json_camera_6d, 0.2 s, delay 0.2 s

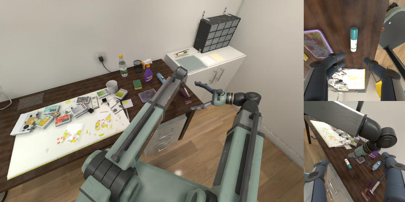R 240 -29 683, -86 -11 50, 26 -94 24, 126, tips 0 -75 146, 12 74 147, -12 74 147. L 71 -4 877, -41 66 63, 28 74 -61, 44, tips 0 31 146, 12 -30 147, -12 -30 147. Camera 791, 0 -63 -78
{"right": {"position": [0.240, -0.029, 0.683], "rotation": [-0.447, -0.332, -0.831, 0.257, -0.937, 0.236], "gripper": 0.126, "thumb": [0.000, -0.075, 0.146], "index": [0.012, 0.074, 0.147], "middle": [-0.012, 0.074, 0.147]}, "left": {"position": [0.071, -0.004, 0.877], "rotation": [0.871, 0.075, 0.486, 0.276, 0.744, -0.608], "gripper": 0.044, "thumb": [0.000, 0.031, 0.146], "index": [0.012, -0.030, 0.147], "middle": [-0.012, -0.030, 0.147]}}

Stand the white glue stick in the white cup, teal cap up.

{"right": {"position": [0.240, -0.030, 0.683], "rotation": [-0.447, -0.332, -0.831, 0.256, -0.937, 0.236], "gripper": 0.126, "thumb": [0.000, -0.075, 0.146], "index": [0.012, 0.074, 0.147], "middle": [-0.012, 0.074, 0.147]}, "left": {"position": [0.069, 0.008, 0.891], "rotation": [0.872, 0.073, 0.484, 0.276, 0.744, -0.609], "gripper": 0.044, "thumb": [0.000, 0.031, 0.146], "index": [0.012, -0.030, 0.147], "middle": [-0.012, -0.030, 0.147]}}
